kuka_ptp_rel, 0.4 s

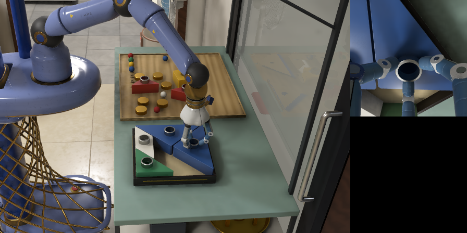R joints 20 57 -29 71 30 57 19, 540 -337 907, 4 0 -100, 31 -95 1, 32, tips 0 -24 145, 21 12 145, -21 12 145. Torso joints 585. Base. Camera 311 -1436 1796, 12 81 -58, 99 -11 5

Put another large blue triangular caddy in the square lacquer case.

PTP_REL {A1 -0.36, A2 -1.35, A3 -0.35, A4 0.36, A5 -0.47, A6 0.96, A7 0.29}
GRIP(42.4)
SET_thumb({thumb_x 0.0, thumb_y -9.3, thumb_z 1.3})
SET_index({index_x 9.5, index_y 4.8, index_z 1.9})
SET_middle({middle_x -9.7, middle_y 5.3, middle_z 2.0})
